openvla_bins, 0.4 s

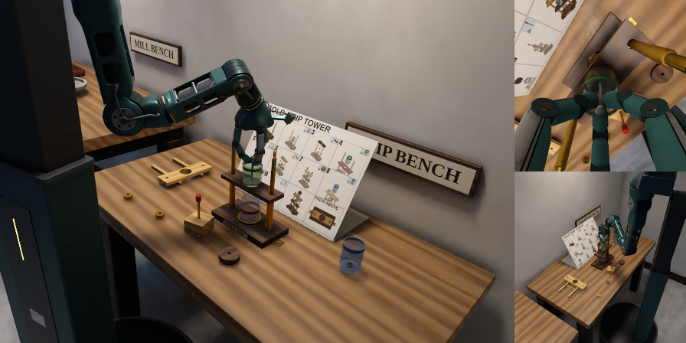R -11 -34 1113, -3 89 45, -61 34 -71, 8, tips 0 -12 152, 11 6 151, -11 7 151. Base. Camera 687, 6 -89 -45

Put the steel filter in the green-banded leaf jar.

128 127 127 128 128 128 19 128 117 133 140 136 136 117 136 135 128 128 128
